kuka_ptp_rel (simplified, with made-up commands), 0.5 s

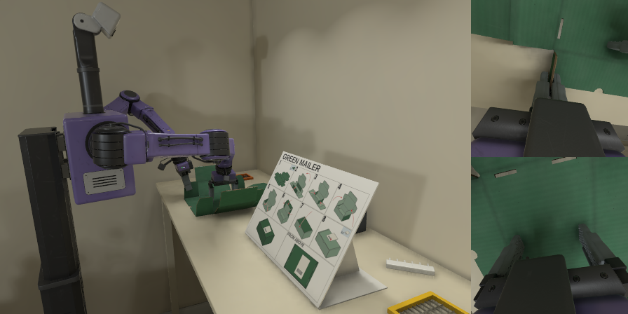R joints 86 4 75 69 -64 -74 2, 524 87 17, 3 21 -98, 99 -13 0, 94. L joints 128 53 34 132 -86 -61 85, 410 210 52, 21 -3 -98, -12 -99 0, 7. Torso joints 823. Base. Camera -21 -1144 476, 44 88 -21, 89 -45 -4

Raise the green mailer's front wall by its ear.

R: PTP_REL {A1 -0.26, A2 -0.19, A3 0.04, A4 -0.66, A5 0.07, A6 0.02, A7 -0.48}
R: GRIP(94.0)
L: PTP_REL {A1 -0.92, A2 -4.13, A3 3.06, A4 -6.53, A5 11.72, A6 -1.71, A7 -6.83}
L: GRIP(4.4)
